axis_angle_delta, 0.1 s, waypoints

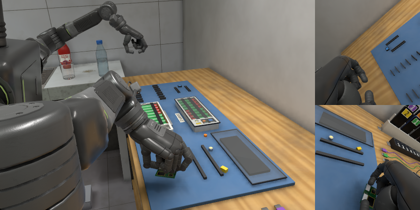R 426 -234 41, 2 -1 -100, 90 -43 2, 19, tips 17 23 107, 17 69 108, 7 44 64, -10 41 58, -22 41 52. L 458 457 164, 0 0 -100, -100 4 0, 8, tips 17 -30 106, 18 -64 108, 7 -43 74, -9 -40 66, -22 -39 59. Base. Camera 329 -665 407, 17 90 -41, 98 -21 -5

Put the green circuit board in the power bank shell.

right position: 0.3 1.9 0.7; rotation: -0.01 -0.07 -1.00 14.1; gripper: 0.4; thumb: 0.0 0.3 -0.1; index: 0.0 -0.5 -0.2; middle: 0.0 0.0 0.0; ring: 0.0 0.0 0.0; little: 0.0 0.0 0.0
left position: 0.0 0.0 0.0; gripper: 0.8; thumb: 0.0 0.0 0.0; index: 0.0 0.1 0.0; middle: 0.0 0.0 -0.1; ring: 0.0 0.0 0.0; little: 0.0 0.0 -0.1
base: 0.0 0.0 0.0
